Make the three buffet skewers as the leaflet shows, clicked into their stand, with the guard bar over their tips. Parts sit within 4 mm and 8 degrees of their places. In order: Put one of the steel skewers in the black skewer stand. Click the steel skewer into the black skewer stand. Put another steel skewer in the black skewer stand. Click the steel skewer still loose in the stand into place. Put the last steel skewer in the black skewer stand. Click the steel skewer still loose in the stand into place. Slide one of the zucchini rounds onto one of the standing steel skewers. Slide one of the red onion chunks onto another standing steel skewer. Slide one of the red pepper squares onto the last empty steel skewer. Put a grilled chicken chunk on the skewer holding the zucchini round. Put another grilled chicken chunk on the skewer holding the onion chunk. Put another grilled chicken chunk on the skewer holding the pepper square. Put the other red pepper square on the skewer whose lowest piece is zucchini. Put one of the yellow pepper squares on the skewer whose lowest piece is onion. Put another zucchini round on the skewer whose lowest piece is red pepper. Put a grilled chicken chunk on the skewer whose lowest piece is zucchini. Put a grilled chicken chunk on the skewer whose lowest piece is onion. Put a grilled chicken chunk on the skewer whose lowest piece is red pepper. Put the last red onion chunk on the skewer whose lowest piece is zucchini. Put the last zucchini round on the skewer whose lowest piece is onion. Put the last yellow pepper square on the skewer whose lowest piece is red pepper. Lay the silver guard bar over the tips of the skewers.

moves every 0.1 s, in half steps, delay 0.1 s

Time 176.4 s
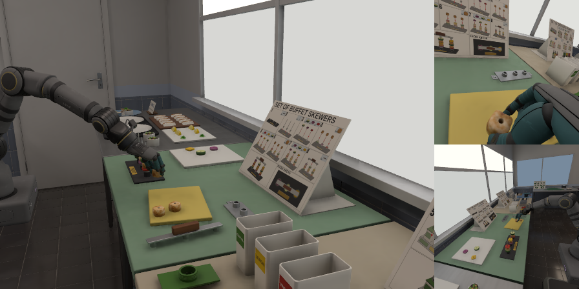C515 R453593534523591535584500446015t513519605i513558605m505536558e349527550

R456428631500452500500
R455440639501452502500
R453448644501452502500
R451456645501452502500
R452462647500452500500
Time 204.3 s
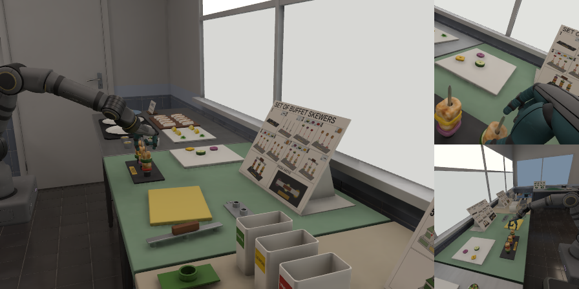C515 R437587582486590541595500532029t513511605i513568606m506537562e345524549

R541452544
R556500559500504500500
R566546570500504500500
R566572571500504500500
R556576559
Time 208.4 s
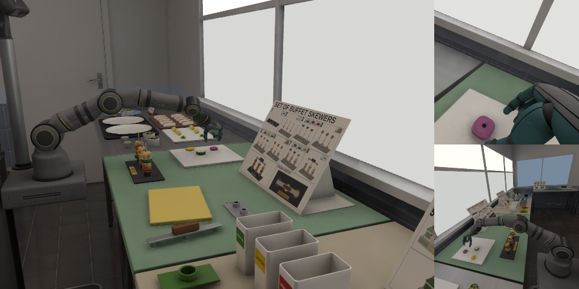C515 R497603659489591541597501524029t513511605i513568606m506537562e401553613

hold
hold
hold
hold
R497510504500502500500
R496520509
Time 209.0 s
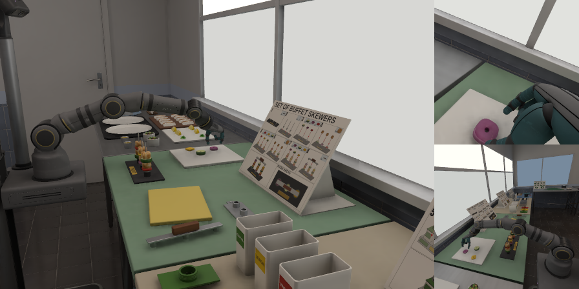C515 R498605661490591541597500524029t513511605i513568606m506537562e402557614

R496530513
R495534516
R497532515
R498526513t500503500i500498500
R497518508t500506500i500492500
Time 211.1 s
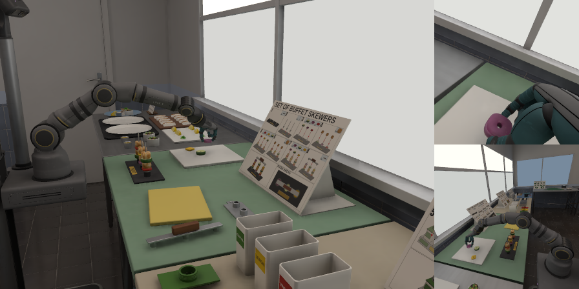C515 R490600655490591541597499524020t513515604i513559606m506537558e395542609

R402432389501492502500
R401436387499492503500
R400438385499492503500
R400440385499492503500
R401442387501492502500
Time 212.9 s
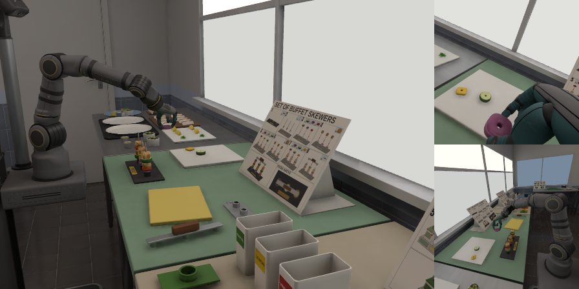C515 R453576614486590540595500532020t513515604i513559606m506537558e360518596

hold
R502500499
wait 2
B497502500
B487509500
B474519500
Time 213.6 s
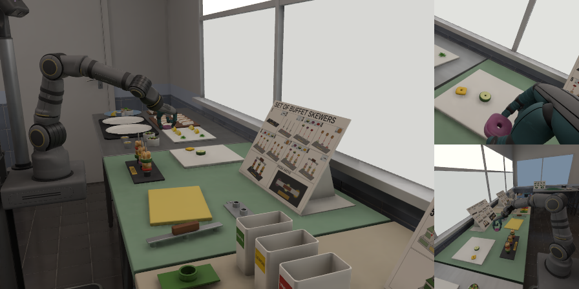C515 R453576613486590540595500532020t513515604i513559606m506537558e360518596

B462527499
B455531499
B455531499
B462527500
B473519500
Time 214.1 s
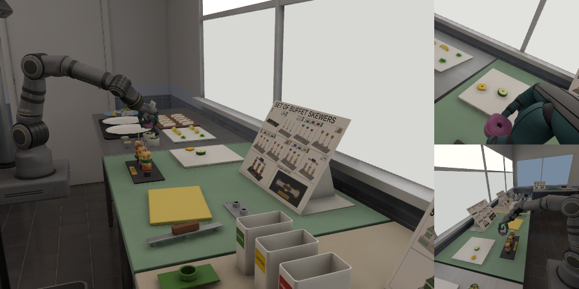C515 R432576619487590541595500532020t513515604i513559606m506537558e339518602

hold
hold
hold
hold
hold
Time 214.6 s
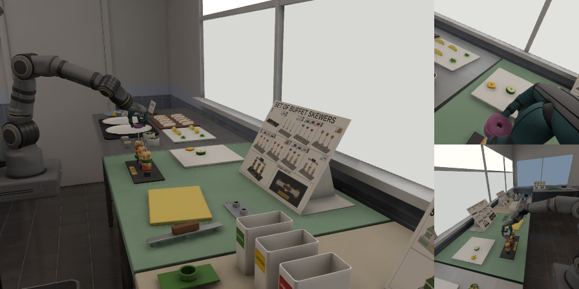C515 R424577622486590541595500532020t513515604i513559606m506537558e331518605

hold
hold
R500504500
R500510500
R500518500
R500522500
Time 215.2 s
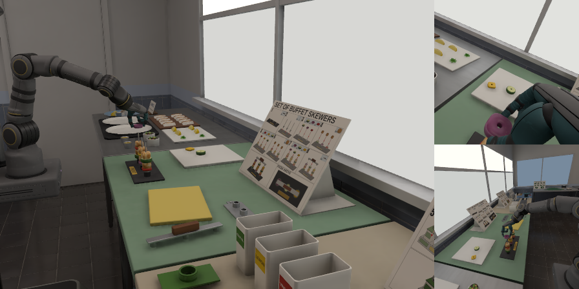C515 R424577622486590540595500532020t513515604i513559606m506537558e331518605

R500522500
R500518500
R502516499
R502518499
R502528499
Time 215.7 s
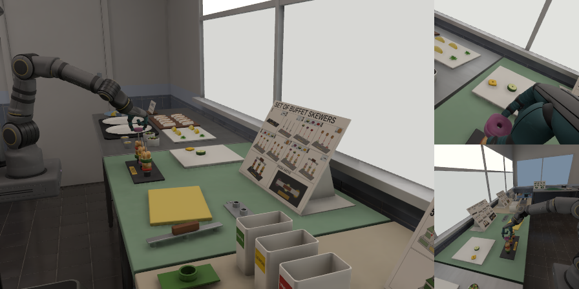C515 R424580622486590541595500532020t513515604i513559606m506537558e332518604

R500538500
R500542500
R500538500
R500532500
R502526499t500504500i500496500m500500499
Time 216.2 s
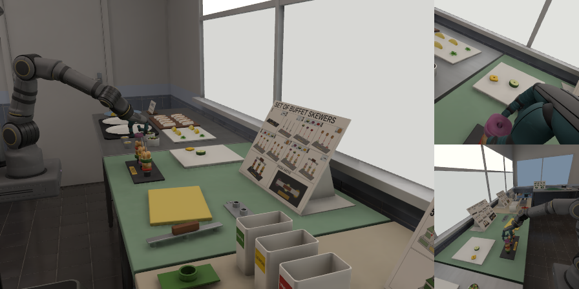C515 R424587622486590541595500532020t513515604i513559606m506537558e334519604

R502518499t500501500i500499500m500500499
R500512500t500499500i500501500m500500501
R500506500t500499500m500500501
Rt500498500i500502500
Rt500497500i500502500
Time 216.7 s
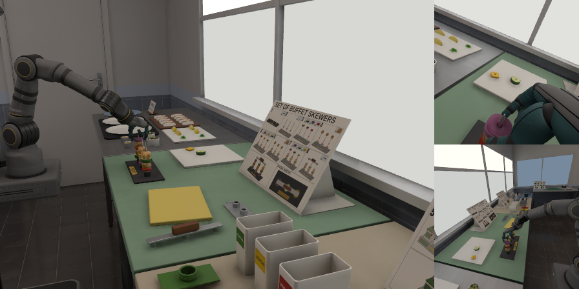C515 R424590622486590541595500532022t513514605i512561606m506537558e335519603

Rt500494500i500507500
Rt500496500m500500502
Rt500499500m500500503
hold
R502498499t500499500i500502500m500500502
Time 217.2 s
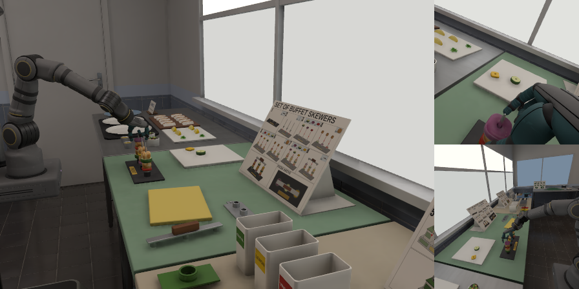C515 R424590622486590541595500532030t513510605i512568606m506537561e335519603

R500484500t500498500i500503500
R503468501
R508440507500508500500
R519422515500516500500
R542428532500526500500
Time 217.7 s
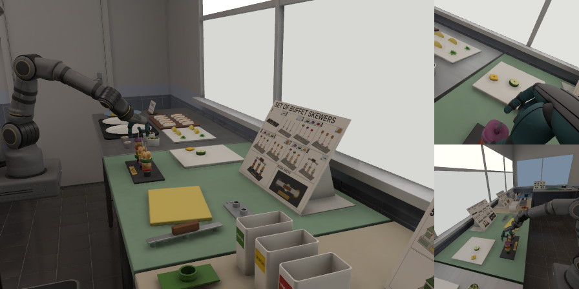C515 R424585622487590541595500531033t512508605i512570606m506537562e334519604

R562454549500532500500
R584492567500538500500
R598524575500542500500
R609546576500546500500
R616558571501548497500
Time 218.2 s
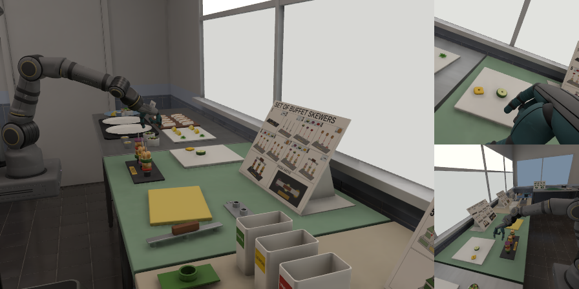C515 R437580632495591542600501509033t513508605i512570606m506537562e336520606

R623564558501548497500
R628566546500548496500
R632568533499548498500
R634568523499548498500
R631568518499548498500
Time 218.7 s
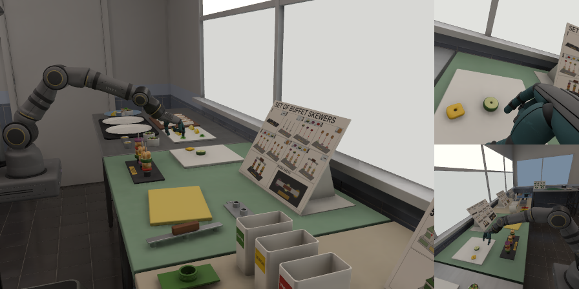C515 R460592641508590542598501479033t513508605i512570606m506537562e353529614

R623568515498546496500
R596562515498534496500
R567554517498522496500
R538536512
hold
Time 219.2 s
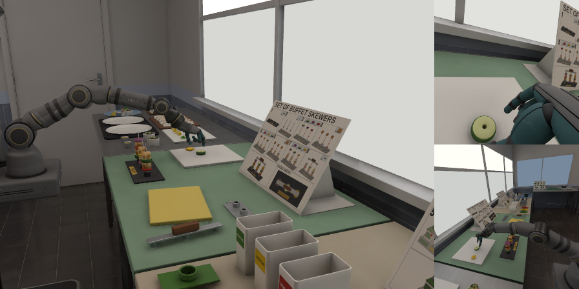C515 R480603644518591538590501457033t513508605i512570606m506537562e369549625

hold
hold
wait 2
R502510504
R505522509
R506532512
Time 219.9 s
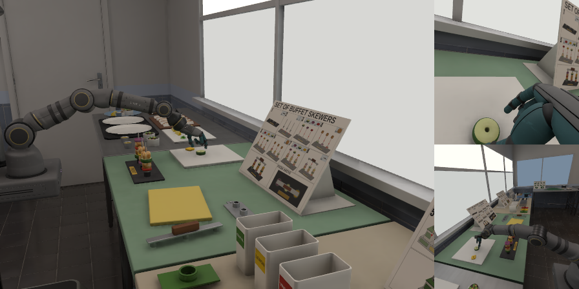C515 R482605644519591538590500456033t513508605i512570606m506537562e371553626

R507538514
R506532512
R506526511t500503500i500499500
R504518507t500505500i500494500
Ri500490500
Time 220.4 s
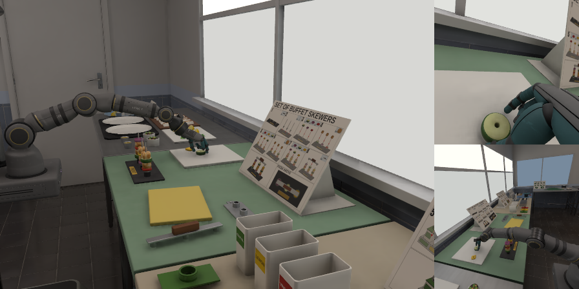C515 R483611647519591538590500456032t513508605i512570606m506537562e373558627

Rt500504500i500496500
Rt500504500i500495500
Rt500502500i500495499
Rt500503500i501493499m500500498
Rt500504499i501493499m500500497
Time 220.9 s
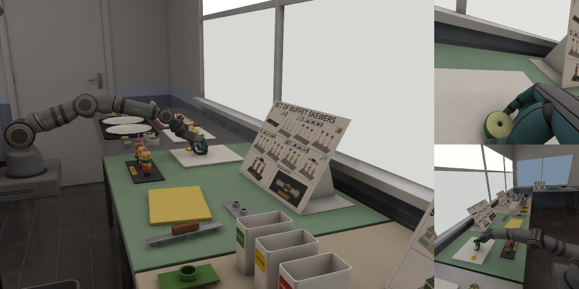C515 R483612647519591538590500456025t513512605i512563606m506537562e373559627

hold
Rm500500498
R500500500
hold
R498500501
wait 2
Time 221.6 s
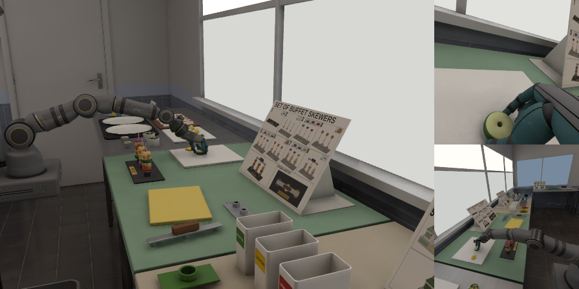C515 R483612647519591538590500456024t513512604i513562606m506537558e373559627

hold
hold
R499484498
R495468494500498500500
R479440477500490500500
R458420459500478500500
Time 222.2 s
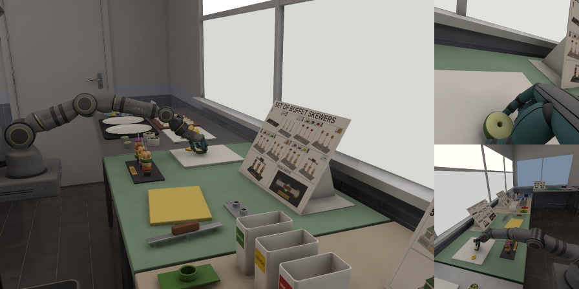C515 R483610647519591538590500456025t513512604i513562606m506537558e373558627

R436410438501468502500
R418408425500460500500
R407414417500456500500
R402418416500452500500
R398424413500452500500
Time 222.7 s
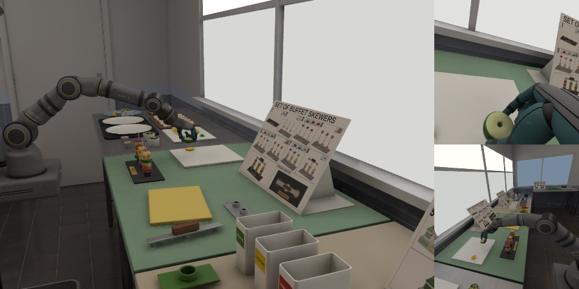C515 R470595635511590541597500475025t513512604i513561606m506537558e364539616

R397428411500452500500
R396432408500452500500
R396434408501452502500
R395440406501452502500
R395446406501452502500
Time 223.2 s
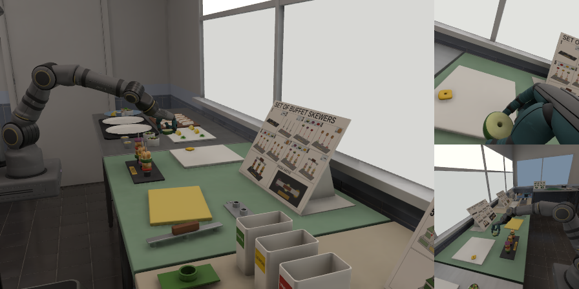C515 R451582619499591542600499505025t513512604i513561606m506537558e350527601

R396462408501454502500
R404478415501458502500
R426502432501470502500
R452518455
R474520475
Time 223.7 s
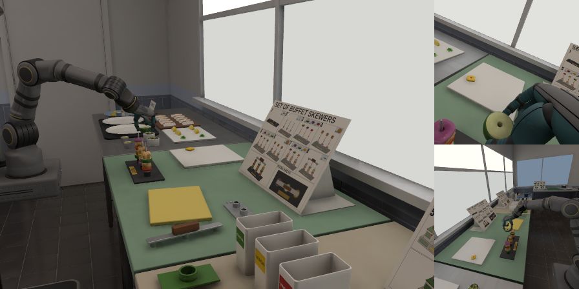C515 R433577603488591540595499530025t513512604i513561606m506537558e341523595

hold
hold
R499502498
hold
hold
hold
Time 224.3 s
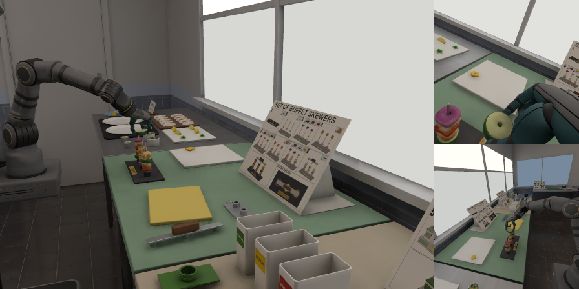C515 R430579601486590540595500532025t513512604i513561606m506537558e340523594

R503502501
R503504501t501505500i500496499m500500499
R503506501
R500506500
R500508500
R500512500
R500518500
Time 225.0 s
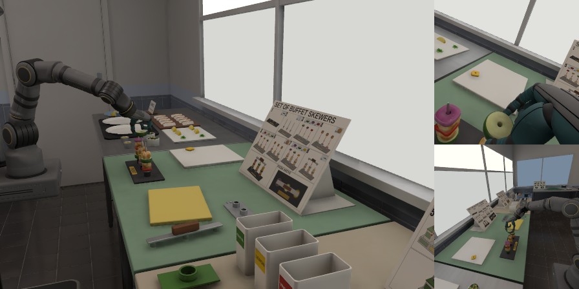C515 R431580601486590540595500532024t513512605i512562605m506537558e340523594

R500528500
R500538500
R502542499
R502542499
R503536501
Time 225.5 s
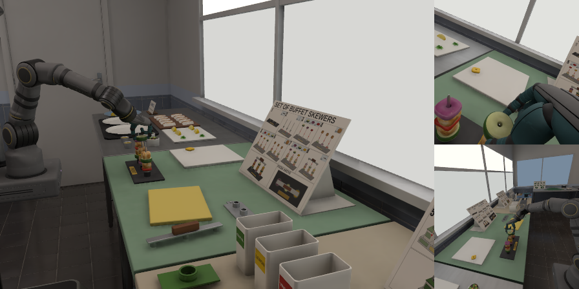C515 R431585601486590540595500532024t513512605i512562605m506537558e341524593

R501530502t500504500i500496500
R501522502t500501500i500499500
R500514500t500499500i500501500
Rt500499500i500501500
Rt500498500i500502500
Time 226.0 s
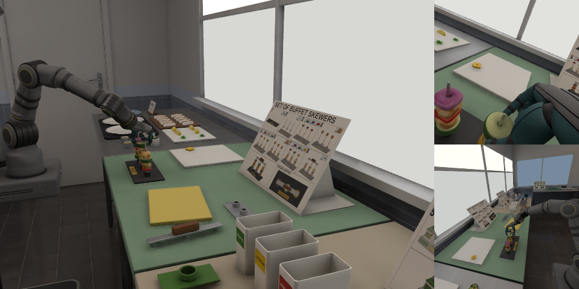C515 R431591601486590540595500532026t513511605i512563605m506537558e342524593

Rt500497500i500502500
Rt500495500i500507500m500500501
Rt500497500m500500503
Rt500499500i501505500m500500504
R500496500t500504500i501499500m499500504
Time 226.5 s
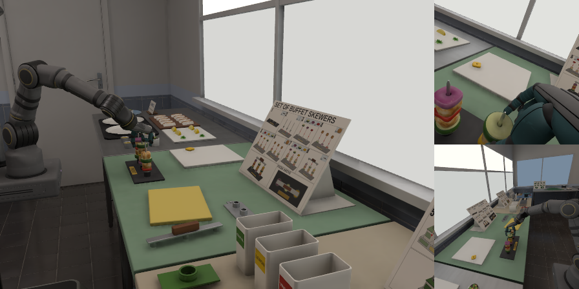C515 R431591601486590540595500532033t513507605i512569606m506537559e342525592

R500482500i501496500m500500502
R501462502t500502500i500498500m500500501
R506430511500510500500t500503500i500497500
R512402523500520500500t500501500i499500500
R527394551500534500500
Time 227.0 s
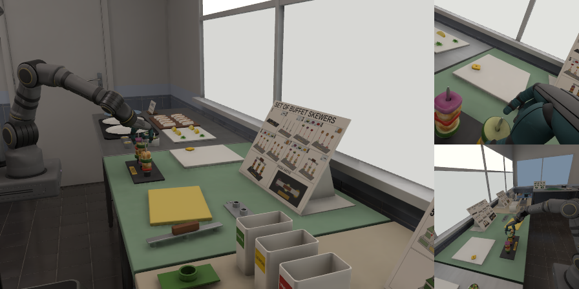C515 R431587601487591540595500531029t513510605i513567606m505537562e341524593

R541404578500544500500i500501500
R555434605500550500500
R564464622500552500500
R569492629499554498500
R571512632499554498500
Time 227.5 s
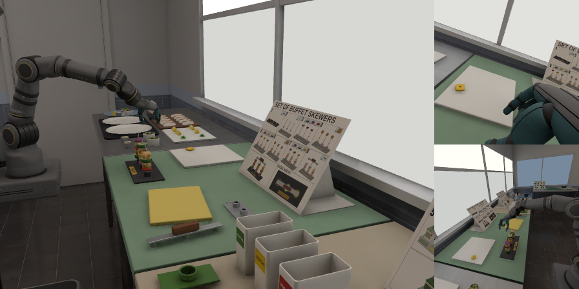C515 R438572615497591542600501506028t513511605i513568606m505537562e337520602

R571532632501554497500
R570546630501554497500
R570562626501554497500
R569574620501554497500
R564588611498554496500
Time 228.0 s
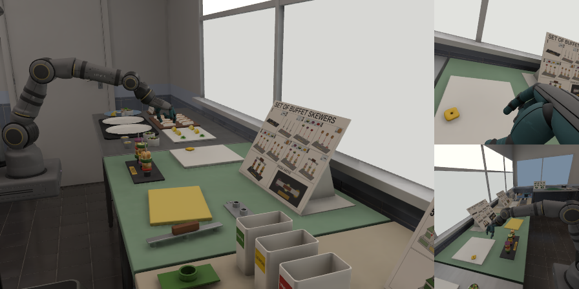C515 R452577639511591541596502472028t513511605i513568606m505537562e344523612

R562600601498554496500
R555610589498554496500
R550614575498550496500
R539602558498538496500
R529582539
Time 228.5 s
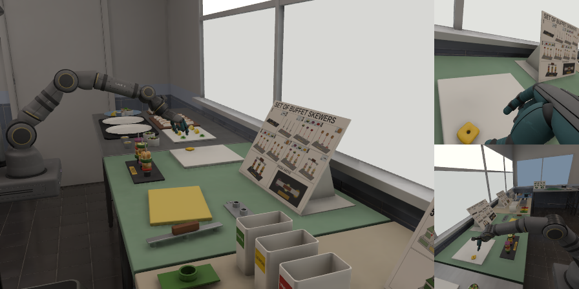C515 R464595657524591535581501441028t513511605i513568606m505537562e356536632

R518552522499512498500
hold
hold
hold
hold
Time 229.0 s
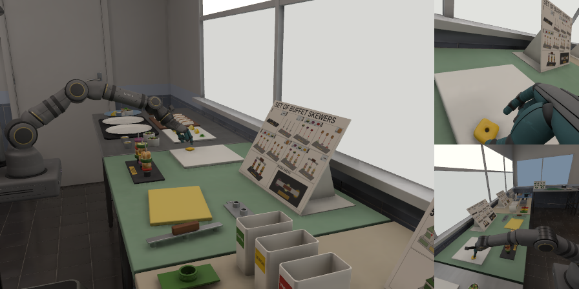C515 R468605662528591532574500433028t513511605i513568606m505537562e361545639

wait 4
R501498497
hold
hold
hold
R503510501
R507522505
R511532508
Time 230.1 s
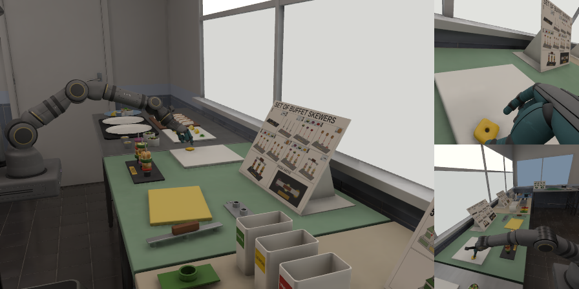C515 R468606662528591532574500433028t513511605i513568606m505537562e361546639

R512536510
R511532508
R508526507t500503500i500497500
R507518505t500505500i500495500
Ri500495500
